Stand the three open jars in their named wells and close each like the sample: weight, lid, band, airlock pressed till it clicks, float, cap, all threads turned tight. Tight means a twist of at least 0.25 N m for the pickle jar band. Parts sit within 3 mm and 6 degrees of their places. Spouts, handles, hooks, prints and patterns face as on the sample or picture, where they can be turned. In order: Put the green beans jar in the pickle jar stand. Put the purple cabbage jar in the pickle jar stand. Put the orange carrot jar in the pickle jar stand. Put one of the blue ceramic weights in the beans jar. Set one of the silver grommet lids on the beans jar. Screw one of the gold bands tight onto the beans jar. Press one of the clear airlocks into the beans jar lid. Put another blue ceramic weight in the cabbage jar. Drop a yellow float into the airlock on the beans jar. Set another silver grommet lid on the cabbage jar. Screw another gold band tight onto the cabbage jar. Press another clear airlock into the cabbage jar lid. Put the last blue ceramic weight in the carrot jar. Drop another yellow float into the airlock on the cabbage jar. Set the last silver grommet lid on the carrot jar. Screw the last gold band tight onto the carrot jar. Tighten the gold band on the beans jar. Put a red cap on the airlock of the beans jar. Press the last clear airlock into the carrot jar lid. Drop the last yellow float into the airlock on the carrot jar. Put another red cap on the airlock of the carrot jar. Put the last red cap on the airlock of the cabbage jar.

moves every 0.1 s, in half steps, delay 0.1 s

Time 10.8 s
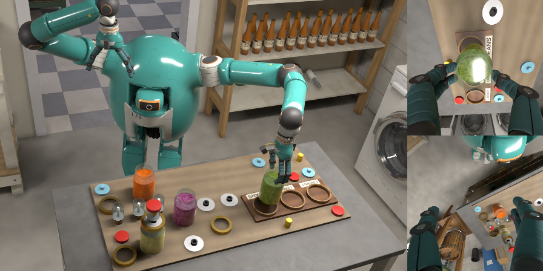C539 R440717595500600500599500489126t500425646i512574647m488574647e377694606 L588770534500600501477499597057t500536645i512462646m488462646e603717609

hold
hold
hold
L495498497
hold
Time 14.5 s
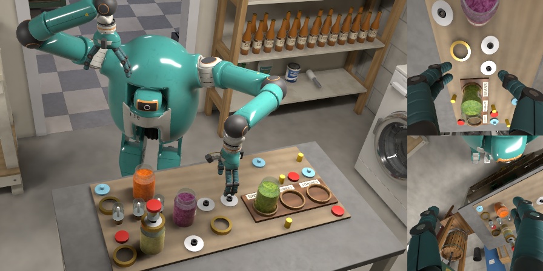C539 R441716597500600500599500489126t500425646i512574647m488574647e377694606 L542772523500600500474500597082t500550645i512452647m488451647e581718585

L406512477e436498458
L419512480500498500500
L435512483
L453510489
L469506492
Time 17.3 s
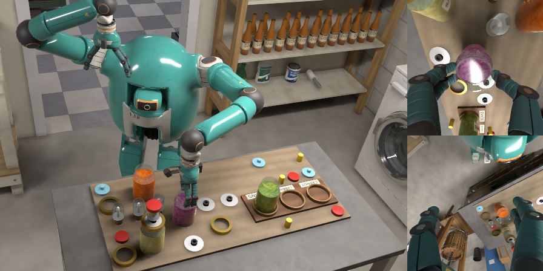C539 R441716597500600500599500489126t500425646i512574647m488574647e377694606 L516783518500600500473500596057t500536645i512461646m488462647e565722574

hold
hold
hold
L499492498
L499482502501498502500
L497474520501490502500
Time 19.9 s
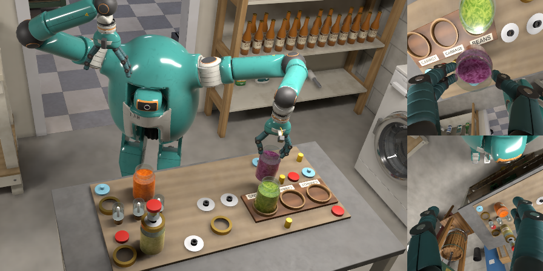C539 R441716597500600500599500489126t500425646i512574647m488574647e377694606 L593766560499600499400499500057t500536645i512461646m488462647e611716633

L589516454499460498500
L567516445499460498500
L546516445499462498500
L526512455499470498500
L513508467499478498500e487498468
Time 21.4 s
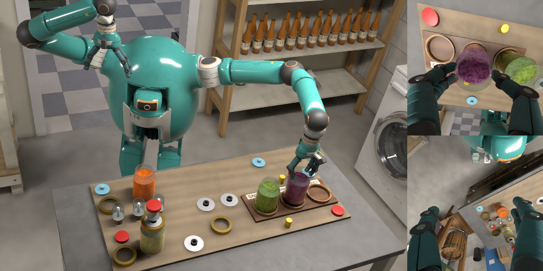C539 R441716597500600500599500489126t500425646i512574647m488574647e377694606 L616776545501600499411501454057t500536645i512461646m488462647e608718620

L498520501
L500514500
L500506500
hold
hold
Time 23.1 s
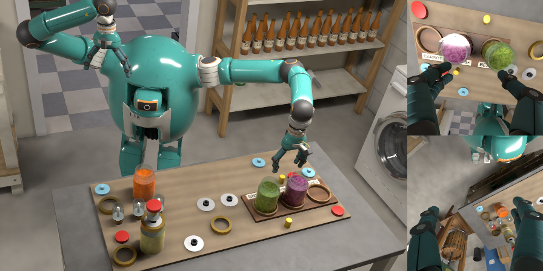C539 R441716597500600500599500489126t500425646i512574647m488574647e377694606 L600766545502600499411501455081t500550645i512451647m488451647e607716620

L391488498e485486477
L391494498502502501500e481484470
L393496498
L394500500
L393500498
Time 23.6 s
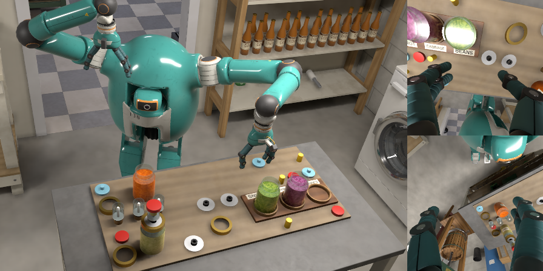C539 R441716597500600500599500489126t500425646i512574647m488574647e377694606 L571764544502600500411501455082t500550645i512451647m488451647e603713612

L391502498
L391504498
L393506498501502502500e459486452
L393508498e453484451
L393508498
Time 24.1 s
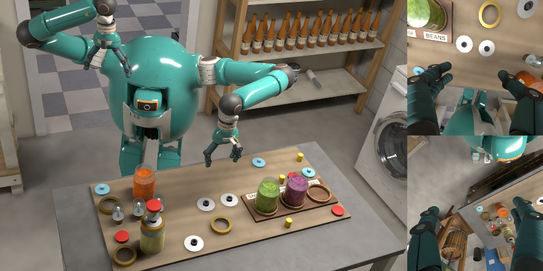C539 R441716597500600500599500489126t500425646i512574647m488574647e377694606 L539765544501600500410501456082t500550645i512451647m488451647e591710597

L391508498
L391512498
L393514498
L393516498e428494454
L393518498499502502500
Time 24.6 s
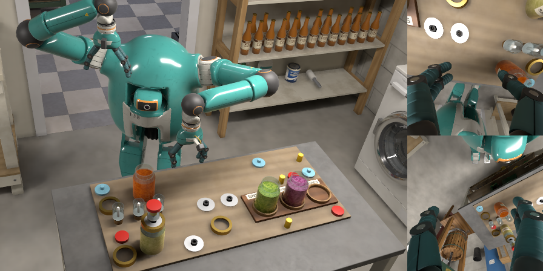C539 R441716597500600500599500489126t500425646i512574647m488574647e377694606 L512768543501600500410501456082t500550645i512451647m488451647e577709585

L393518498
L398520498
L410522499
L427520498500502500500
L448514499
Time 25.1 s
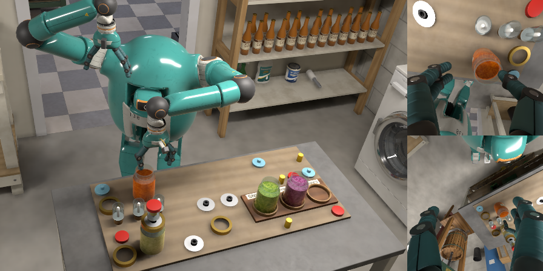C539 R441716597500600500599500489126t500425646i512574647m488574647e377694606 L486774543500600500410500457082t500550645i512451647m488451647e556710574

L465510500
L483506499
L496502499
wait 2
L498512501t500493500i500505500m500505500
L496526501
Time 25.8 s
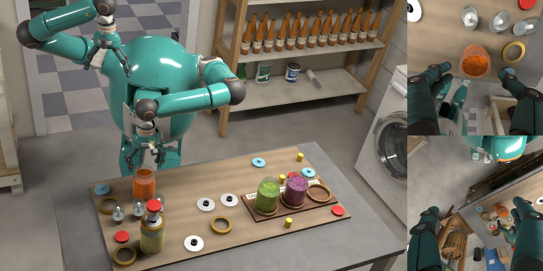C539 R441716597500600500599500489126t500425646i512574647m488574647e377694606 L479776543500600500410500457082t500550645i512451647m488451647e548712572

L496534501i500505500
L498530501t500498500i500505500m500505500e499506498
L500520500t500497500i500505500m500505500
L500510500t500496500i500505500m500505500
Lt500495500i500505500m500505500
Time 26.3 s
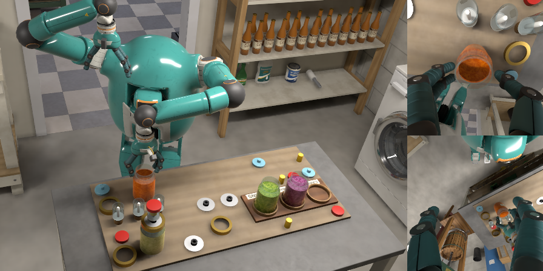C539 R441716597500600500599500489126t500425646i512574647m488574647e377694606 L479782543500600500409500458068t500543645i512458647m488458647e548714571

Lt500495500i500505500m500505500
Lt500495500i500499500m500500499
Lt500495500i500504500m500504500
Lt500483497i500514498m500514498
Lt500472492i500525495m500525495
Lt500468490i500528494m500528494
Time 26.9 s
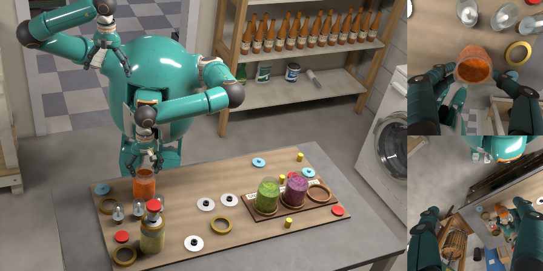C539 R441716597500600500599500489126t500425646i512574647m488574647e377694606 L479783543500600500409500458059t500537646i512460647m488460647e548714571

Lt500467489i500529494m500529494
hold
L499492498
L501484502
L504478522500494500500
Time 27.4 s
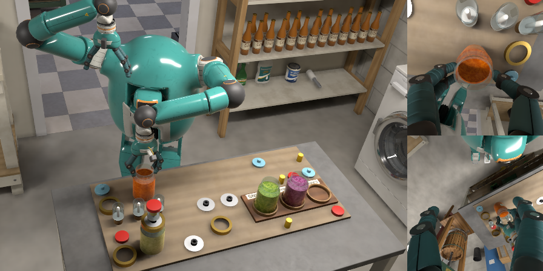C539 R441716597500600500599500489126t500425646i512574647m488574647e377694606 L479783543500600500410500457057t500536645i512462647m488462647e548714571

L511478547498490501500
L532478566500486500500
L554474572501480502500
L576474568500478500500
L588478560502480499500
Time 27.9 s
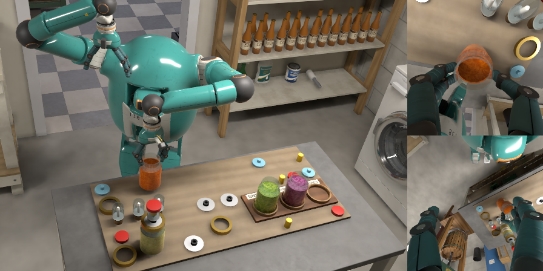C539 R440716597500600500599500489126t500425646i512574647m488574647e377694606 L485778555500600499415499448057t500536645i512462647m488462647e557709575

L598482551502480499500e591484555
L603482545502478499500e594488564
L605482540502478499500e596498572
L608484533502480499500e594504579
L610486527500480500500
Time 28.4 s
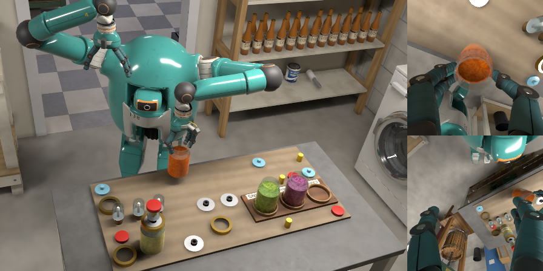C539 R441716597500600500599500489126t500425646i512574647m488574647e377694606 L514773570499600500428499431057t500536645i512462647m488462647e588706596

L609488525499478498500
L611486522501478498500
L609488518502480499500
L611488516502480499500
L610488514500478500500
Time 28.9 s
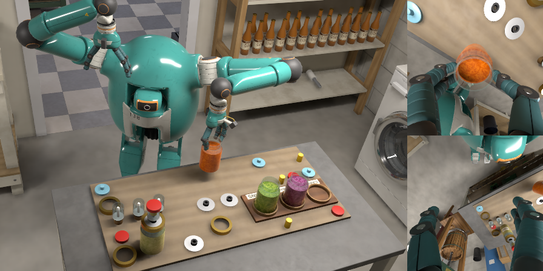C539 R441716597500600500599500489126t500425646i512574647m488574647e377694606 L541770575499600500441499419057t500536645i512462647m488462647e604711616

L612488511499478498500
L610490508499480498500
L612490505499480498500
L611490503500478500500e511522561
L613492501502478499500
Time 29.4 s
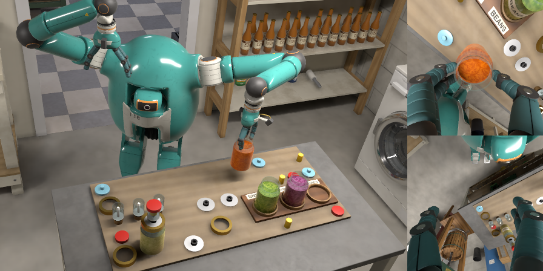C539 R441716597500600500599500489126t500425646i512574647m488574647e377694606 L574768577499600499460499408057t500536645i512462647m488462647e613719644

L611492495500480500500
L610496493499480498500
L609494489499480498500
L611496487499478498500
L609496481499478498500e501502487
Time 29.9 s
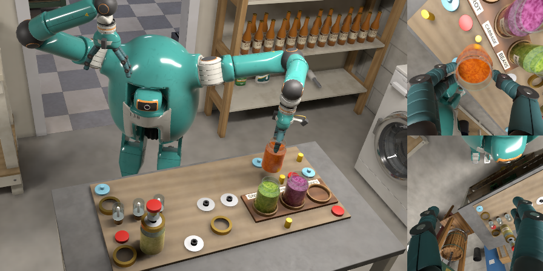C539 R441716597500600500599500489126t500425646i512574647m488574647e377694606 L601768576499600500476499403057t500536645i512462647m488462647e613720650

L607498475499480498500
L605500466499480498500
L599504455500478500500
L591510447500478500500
L570512440499480498500
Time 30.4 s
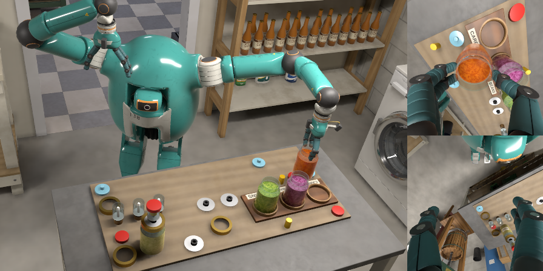C539 R441716597500600500599500489126t500425646i512574647m488574647e377694606 L633769567499600500499500400057t500536645i512462647m488462647e612718637

L547512440499480496500
L524510447499482498500
L510506462499488498500
L502502479499494498500
hold
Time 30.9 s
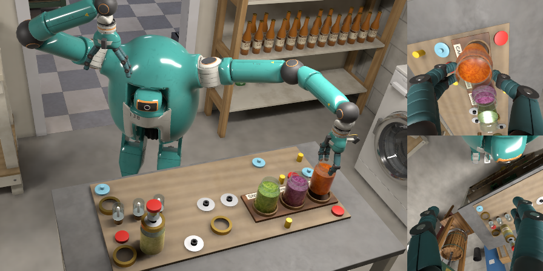C539 R441716596500600500599500489126t500425646i512574647m488574647e377694606 L643773556500600500513500401057t500536645i512462647m488462647e609718622

hold
hold
hold
hold
L498494501
hold
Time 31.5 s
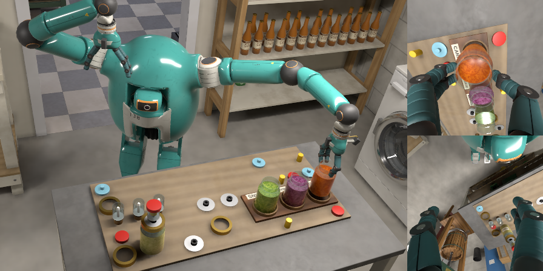C539 R441716596500600500599500489126t500425646i512574647m488574647e377694606 L643773555500600500514500401057t500536645i512462647m488462647e608718621

hold
hold
L502500499500496500500
L504508499502492499500
L504514499
L500516500
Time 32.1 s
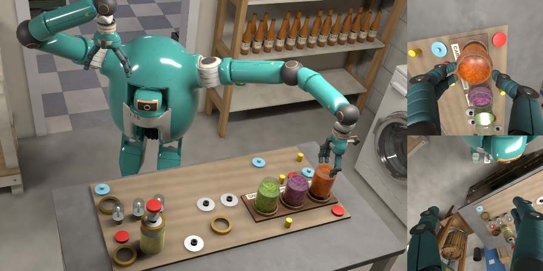C539 R441716597500600500599500489126t500425646i512574647m488574647e377694606 L643774555500600501517501401057t500536645i512462647m488462647e608719620

L498518501
L498520501
L500514500
L500506500
hold
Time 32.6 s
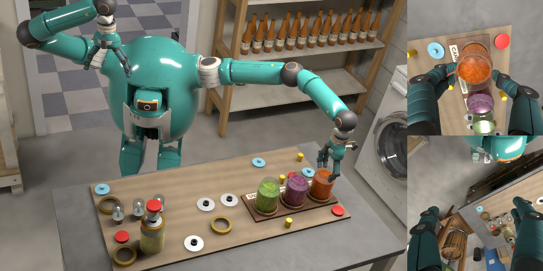C539 R441716597500600500599500489126t500425646i512574647m488574647e377694606 L644780555500600501517501401057t500536645i512462647m488462647e608720621

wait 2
L500500500t500483496i500515498m500514498
L498498501t500501500i500501500m500501500
L500488500t500501500i500499500m500499500
L500478500t500502500i500497500m500497500
L500466500t500502500i500496500m500496500
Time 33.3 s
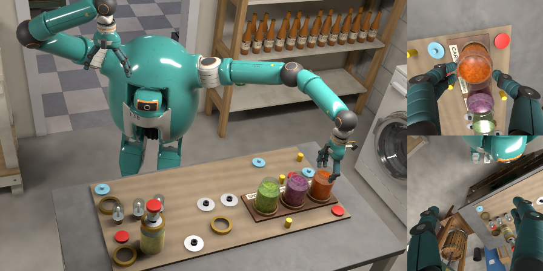C539 R441716597500600500599500489126t500425646i512574647m488574647e377694606 L643778554500600501517501401062t500539645i512460647m488460647e608720620

L498464501t500508500i500492500m500492500
L498476501t500510500
hold
Lt500504500
Lt500501500
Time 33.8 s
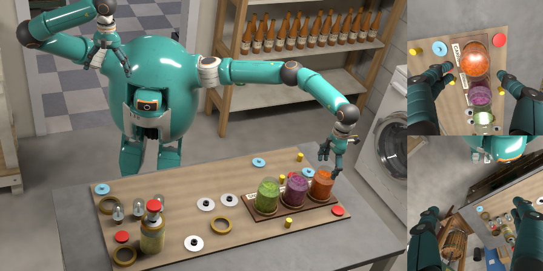C539 R441716597500600500599500489126t500425646i512574647m488574647e377694606 L643773554500600501517501401079t500549645i512453647m488453647e608719620

hold
hold
L502500499
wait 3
L501492502t500491500i500508500m500507500
L497482503t500488500i500511500m500511500
L487474512t500489500i500511500m500511500
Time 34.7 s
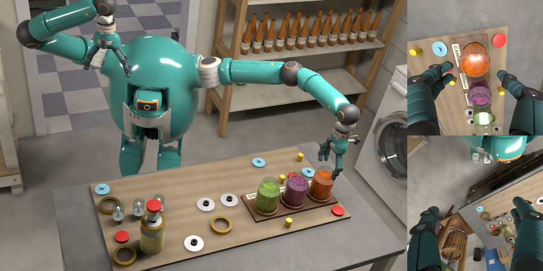C539 R441716597500600500599500489126t500425646i512574647m488574647e377694606 L643772554500600501517501401077t500547646i512453647m488453647e608718620

L471476523t500489500i500512500m500512500
L451496539500498500500t500489500i500512500m500512500
L434520552t500495500i500504500m500504500
L426540561500498500500t500491498i500507498m500507498
L424550562t500497500i500504500m500504500e514518585
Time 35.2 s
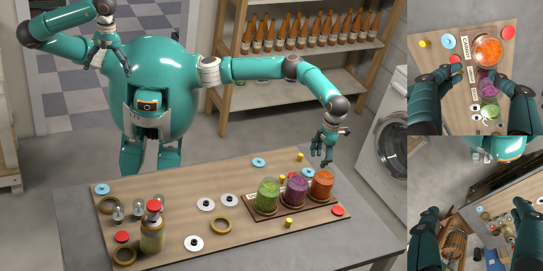C539 R441716597500600500599500489126t500425646i512574647m488574647e377694606 L631771564501600500518500402043t500530646i512470647m488470647e612718638

L422556560499498502500t500492498i500507498m500507498
L421558558499496502500t500482494i500515496m500515496
L426562561t500496500i500503500m500503500
L425560559t500490497i500508498m500509498
L424560560501498502500t500510504i500494503m500494503e496512549
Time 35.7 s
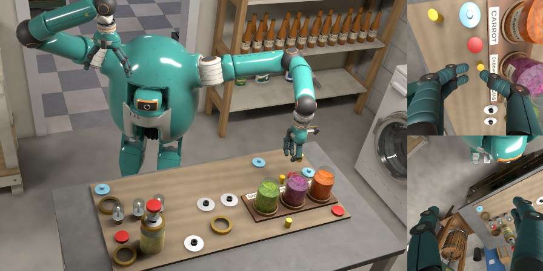C539 R441716597500600500599500489126t500425646i512574647m488574647e377694606 L611786580501600499520499402019t500517643i512481645m488481645e613722656

L425556557e496512543
L435548550501498502500m500493502e495508535
L446536543i500497500e495504526
L459526533500498500500
L471514523500498500500
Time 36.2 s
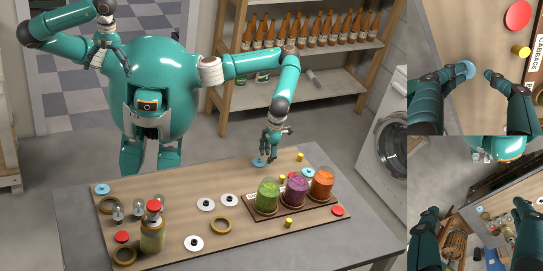C539 R441716597500600500599500489126t500425646i512574647m488574647e377694606 L593799594500600500522499402032t500525646i512476647m488476647e612724665

L485508513
hold
hold
hold
L499508498t500494500i500504500m500505500
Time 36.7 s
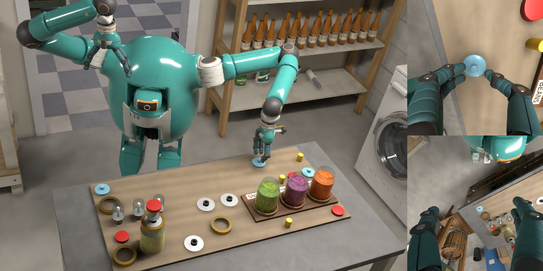C539 R441716597500600500599500489126t500425646i512574647m488574647e377694606 L591800596500600500523499403033t500525646i512476646m488475647e612724666

L498518499501500502500
L499522498t500494500i500504501m500505500
L499520498t500494500i500504501m500506500
L500516500t500494500i500505500m500506500
L500508500t500494500i500506500m500506500
